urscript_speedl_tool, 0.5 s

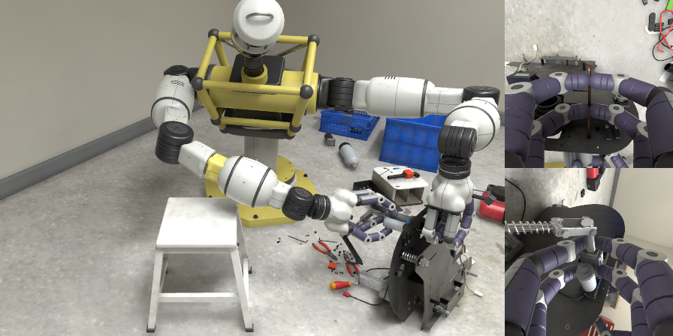R 474 874 1226, 94 29 20, 23 -93 30, 12, tips 29 -15 234, 29 22 234, -29 28 234, -29 -32 234. L 620 837 1057, 14 99 -5, -69 6 -73, 0, tips 30 12 210, 29 -10 211, -29 -10 210, -29 12 210. Camera 1221, 1 49 87, 100 -2 0

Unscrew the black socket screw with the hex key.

speedl(in_tool([0.000, 0.000, 0.000, 0.00, 0.00, 0.00]), a=5) # right
rq_move(255) # right
set_thumb([0.000, 0.000, 0.000]) # right
set_index([0.000, 0.000, 0.000]) # right
set_middle([0.000, 0.000, 0.000]) # right
set_ring([0.000, 0.000, 0.000]) # right
speedl(in_tool([0.000, -0.006, -0.002, 1.00, 0.00, 0.00]), a=5) # left
rq_move(255) # left
set_thumb([0.000, -0.006, -0.004]) # left
set_index([0.000, 0.004, -0.004]) # left
set_middle([0.000, 0.007, -0.005]) # left
set_ring([0.000, -0.007, -0.004]) # left
